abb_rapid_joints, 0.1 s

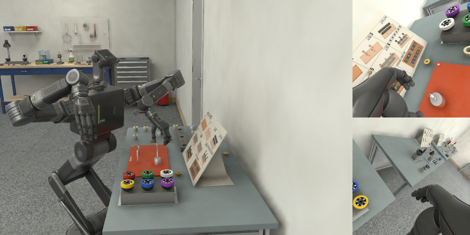R joints 132 71 -93 101 -104 97 -128, 473 -432 321, 0 1 -100, 88 -47 -1, 96, tips 15 -12 123, 21 106 124, 4 106 125, -13 107 122, -28 104 102. L joints 121 27 -110 126 65 -78 106, 429 55 131, 1 0 -100, -100 -5 -1, 54, tips 15 -12 124, 23 -81 126, 6 -81 125, -10 -40 66, -21 -39 60. Torso joints 225. Base. Camera 1460 -1211 706, -57 78 -26, 81 59 -1
T_ROB_R: MoveAbsJ [131.8,71.1,-93.1,100.8,-103.7,97.0,-127.8], vmax, fine, tool0;
T_ROB_R: g_MoveTo 96.0;
T_ROB_R: Set_thumb [15.0,-12.0,123.1];
T_ROB_R: Set_index [21.1,105.6,124.2];
T_ROB_R: Set_middle [3.9,106.3,125.3];
T_ROB_R: Set_ring [-12.5,106.7,121.6];
T_ROB_R: Set_little [-28.1,104.4,102.2];
T_ROB_L: MoveAbsJ [120.8,27.3,-110.2,126.1,65.3,-77.9,106.2], vmax, fine, tool0;
T_ROB_L: g_MoveTo 53.9;
T_ROB_L: Set_thumb [15.0,-12.3,124.3];
T_ROB_L: Set_index [23.3,-81.2,125.5];
T_ROB_L: Set_middle [6.5,-81.1,125.1];
T_ROB_L: Set_ring [-9.6,-40.2,65.5];
T_ROB_L: Set_little [-21.5,-39.3,59.5];
Set_torso [225.3];
Set_base [0.0,0.0,0.0];

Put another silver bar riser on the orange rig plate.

T_ROB_R: MoveAbsJ [131.9,71.0,-93.1,100.8,-103.7,97.0,-127.8], vmax, fine, tool0;
T_ROB_L: MoveAbsJ [123.0,37.3,-112.3,131.5,64.7,-78.2,104.0], vmax, fine, tool0;
T_ROB_L: g_MoveTo 54.3;
T_ROB_L: Set_thumb [15.0,-12.4,124.3];
T_ROB_L: Set_index [23.3,-81.5,124.8];
T_ROB_L: Set_middle [6.4,-81.3,125.1];
T_ROB_L: Set_ring [-9.7,-40.4,65.6];
T_ROB_L: Set_little [-21.3,-39.4,59.2];
Set_base [0.0,0.1,0.0];
